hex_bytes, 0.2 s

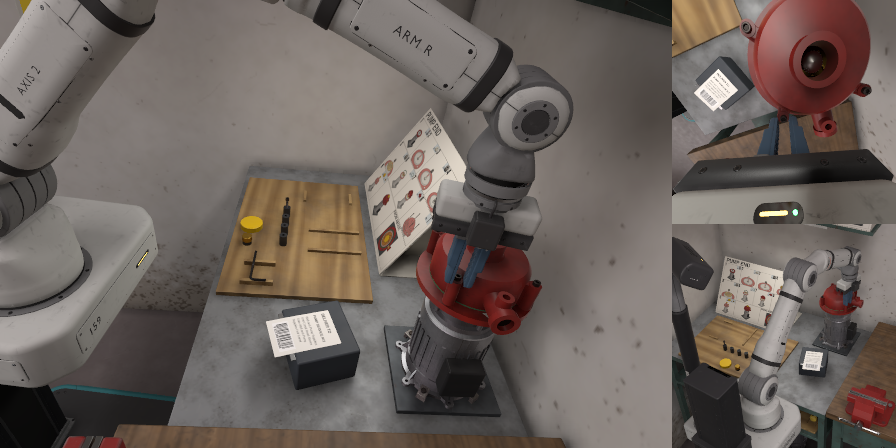R 201 345 395, 0 100 0, 97 0 -24, 14. Base. Camera 637, 6 58 81, 99 -11 0

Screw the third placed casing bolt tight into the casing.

8048087F980780153EFFF800800800
